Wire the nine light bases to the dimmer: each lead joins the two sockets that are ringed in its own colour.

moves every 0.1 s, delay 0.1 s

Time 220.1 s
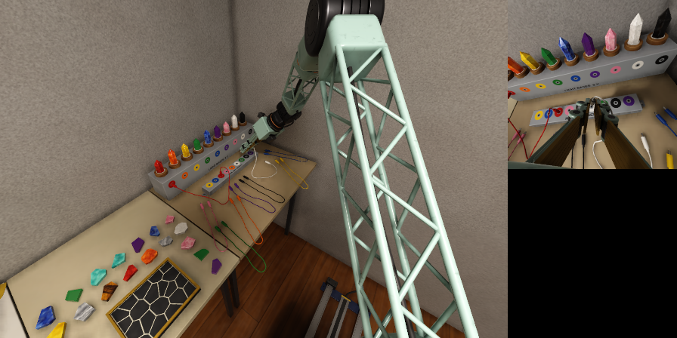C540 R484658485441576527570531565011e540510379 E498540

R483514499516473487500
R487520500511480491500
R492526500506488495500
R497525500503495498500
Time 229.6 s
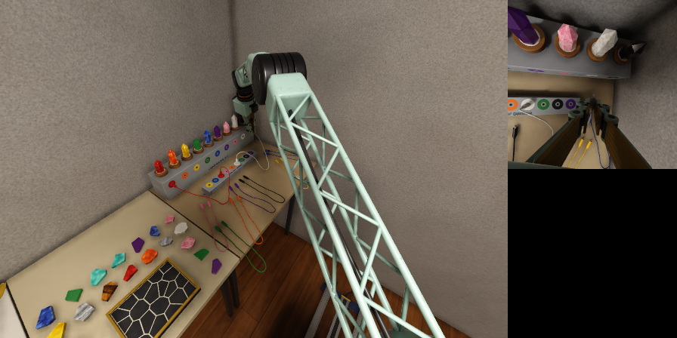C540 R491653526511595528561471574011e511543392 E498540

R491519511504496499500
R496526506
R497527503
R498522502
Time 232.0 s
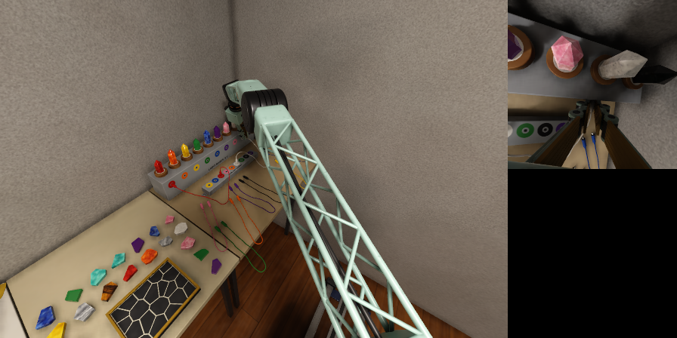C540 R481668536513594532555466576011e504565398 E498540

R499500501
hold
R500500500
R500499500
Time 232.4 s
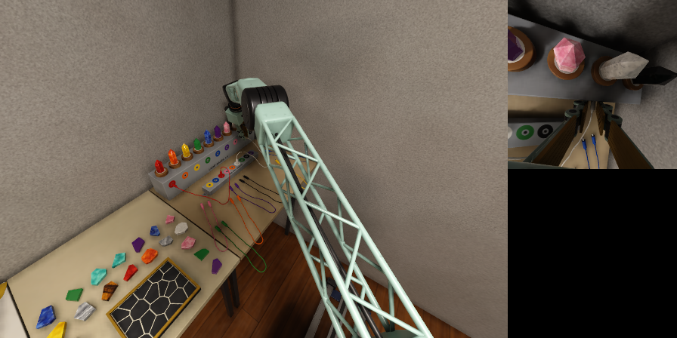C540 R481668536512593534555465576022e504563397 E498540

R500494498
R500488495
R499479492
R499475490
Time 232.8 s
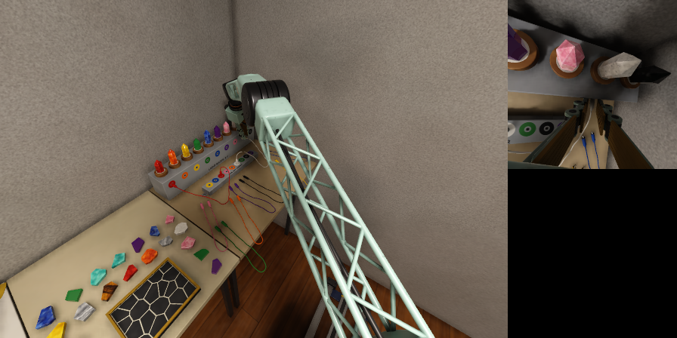C540 R481664534512593534555465576022e504559396 E498540

R499478487499501501500
R498487483498501501500
R495495472496503502500
R492496459495505504500
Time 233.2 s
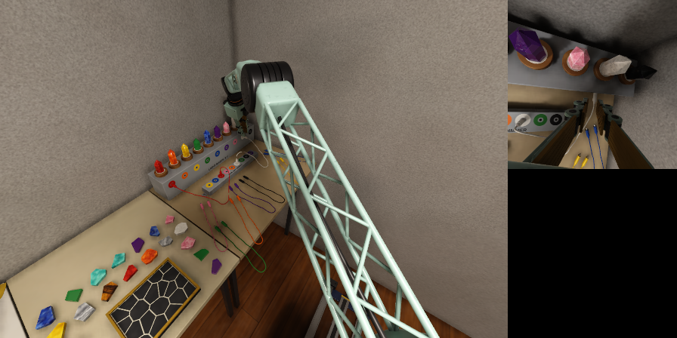C540 R480657528511594533557466575022e505546391 E498540

R491496449494507505500
R491498445493508506500
R490500443492509506500
R490499443491509507500
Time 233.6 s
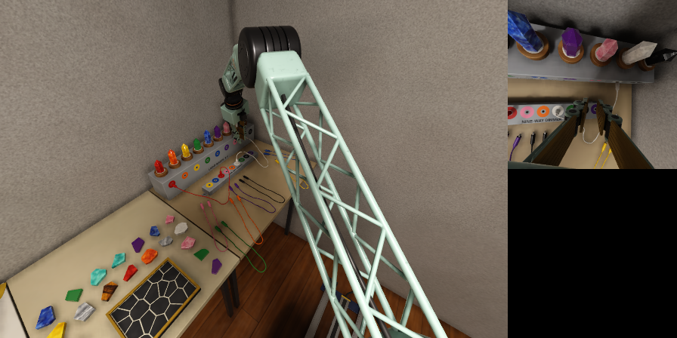C540 R476656506507596527567476570022e504527382 E498540

R490499443491508507500
R491500443491508506500
R490500443491509506500
R490500443491508507500
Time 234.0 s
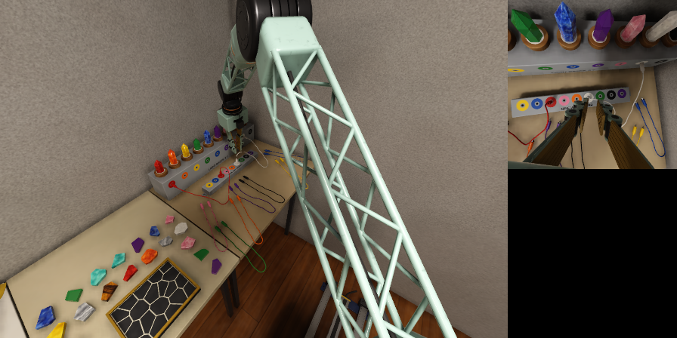C540 R472656480500598518577488563022e505511372 E498540

R491501448492506506500
R492502455493505504500
R494504469494503502500
R497504481
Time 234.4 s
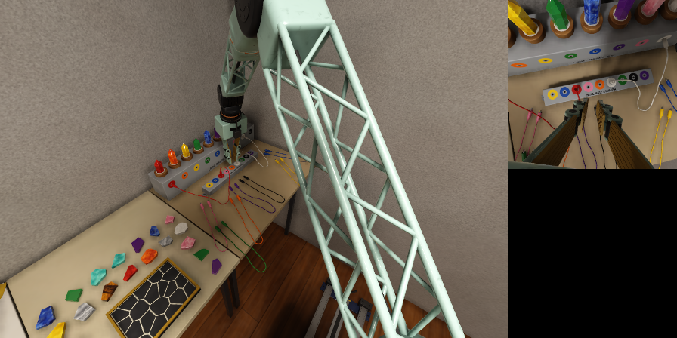C540 R469656459494599512583498556022e506499363 E498540

R498505492
hold
R500501501
hold
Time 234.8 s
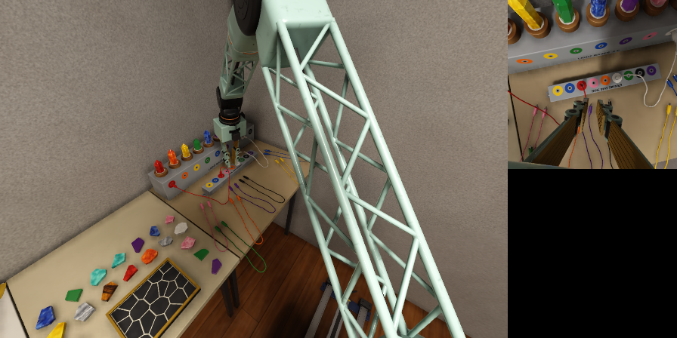C540 R468658455494599510583499556022e505498362 E498540

hold
hold
R503504498
R506510497
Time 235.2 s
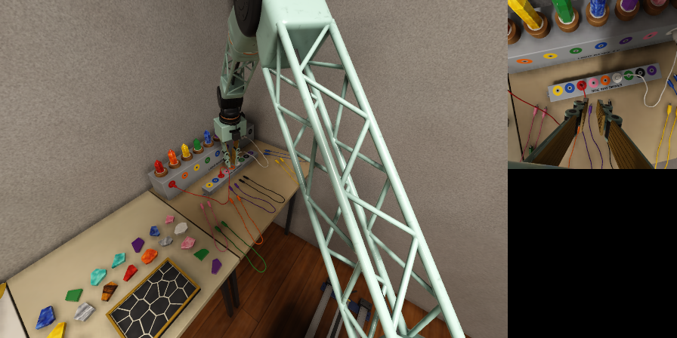C540 R468658456494599509583500556022e505499363 E498540

R510520495500501500500
R512528492499502500500
R511534489
R508537488
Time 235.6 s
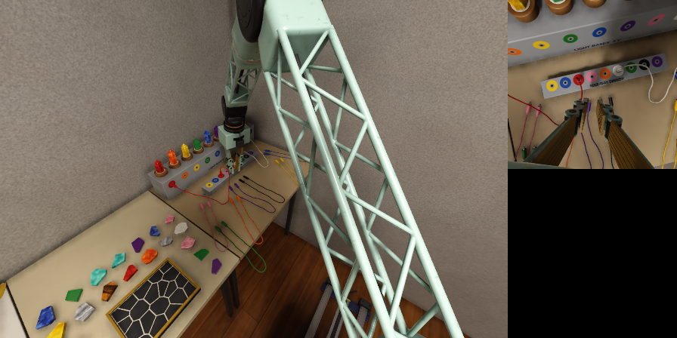C540 R473668453494600508584501554022e506501365 E498540

R505539486
R502536487
R500527490
R500518494
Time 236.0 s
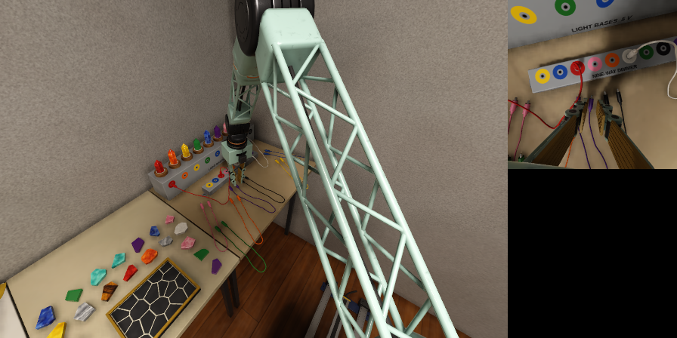C540 R474684447494600508584501554022e505507370 E498540

R500508497
R500503499
hold
hold
hold
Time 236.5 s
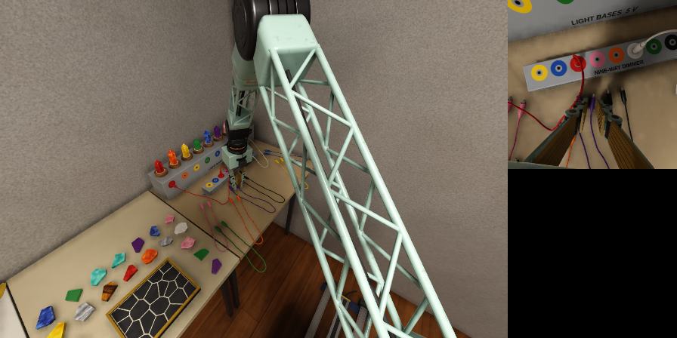C540 R474687446494600508584500554022e504510371 E498540

R500500500500500500478
hold
hold
hold
hold
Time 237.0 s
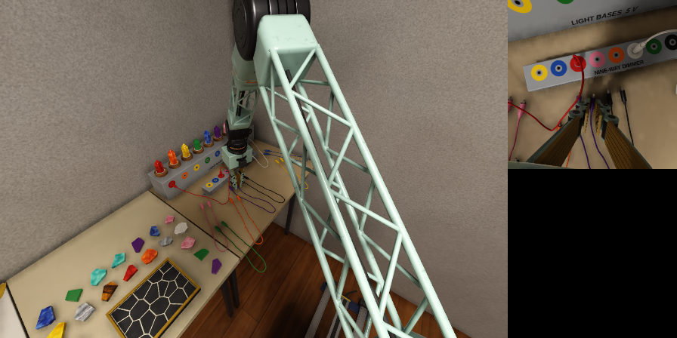C540 R474687446494600508584500554011e504510371 E498540

hold
R500497501
R500491503
R500481506
R500469510
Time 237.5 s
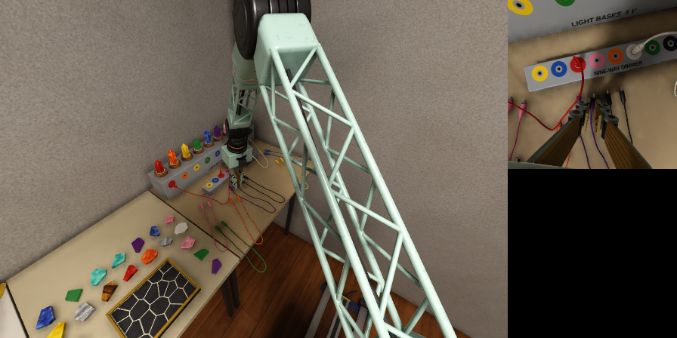C540 R474686446494600508584500554011e504509371 E498540

R500460512
R500457510
R499462507
R500471503
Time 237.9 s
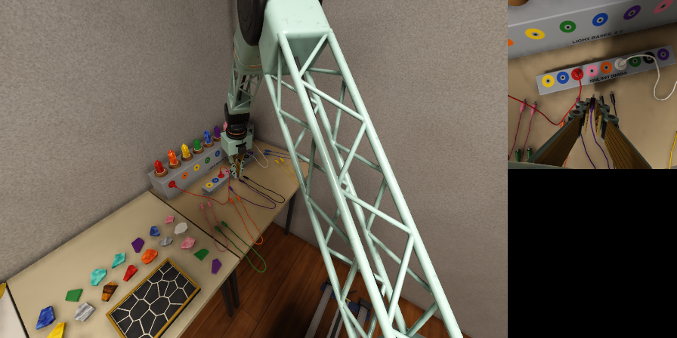C540 R474672451494599508584500554011e507501366 E498540

R500483502
R500493500
hold
hold
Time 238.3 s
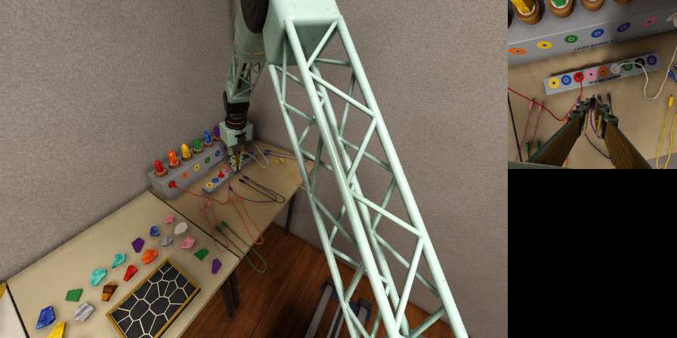C540 R474661452494600508584500554011e508497363 E498540

R500495500
R500489501
R499485508
R497485517500499500500
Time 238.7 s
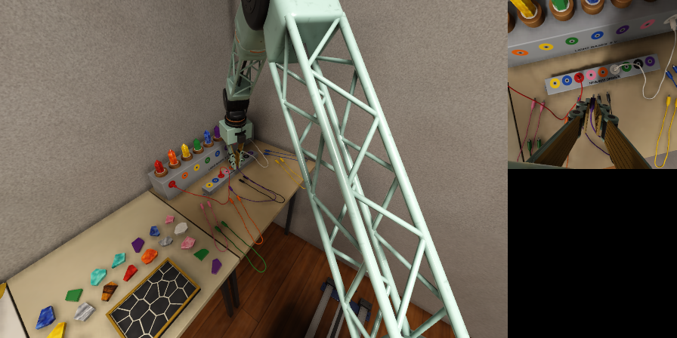C540 R474658452494599508584500554011e508496362 E498540

R494488531499496500500
R493492542500493500500
R491498551501490500500
R490500553502488501500
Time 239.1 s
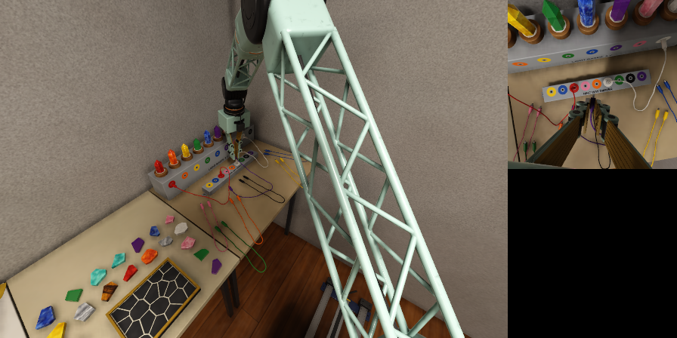C540 R471653467494600506579501561011e508502366 E498540

R490501555502488501500
R490503555503488501500
R490505550503489501500
R491507543503491501500
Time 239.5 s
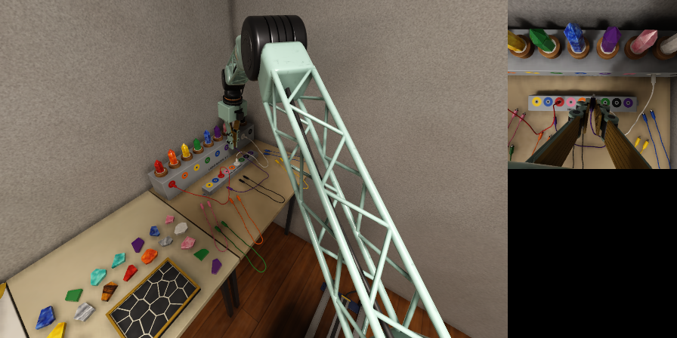C540 R467653490493600504567502574011e506522380 E498540

R494511531503494501500
R496515519503496501500
R497521510503497501500
R497527505
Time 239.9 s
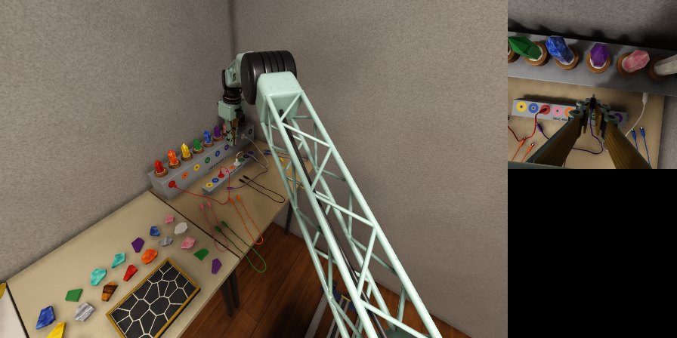C540 R465658502492600505560501580011e505540389 E498540

R497526502
R497518501
R498508501
R500504501
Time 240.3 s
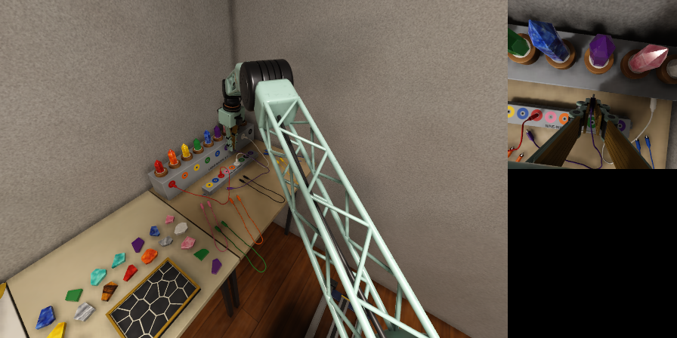C540 R464667503492600506559500580011e504545391 E498540

hold
hold
hold
R497499501
R494499502500499500500
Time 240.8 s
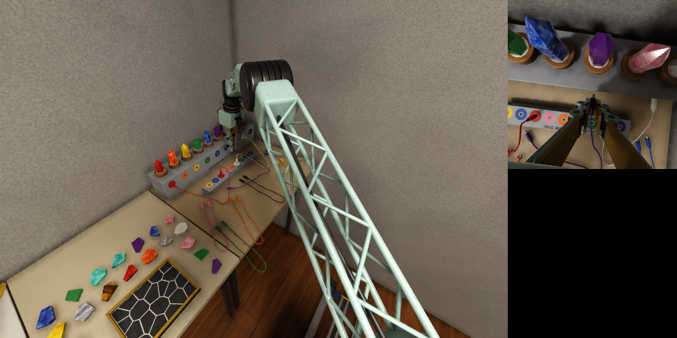C540 R464668503492599506559500580011e504545391 E498540

R494500503
R494501505
R494500505
R494500504
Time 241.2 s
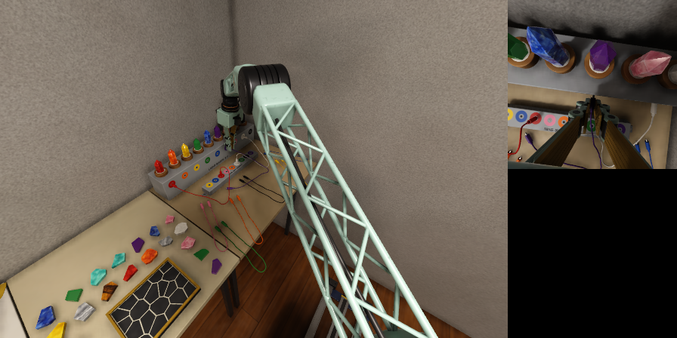C540 R461667504492600506559500581011e502548392 E498540

R493500505
R492500506
R491500507
R491500507
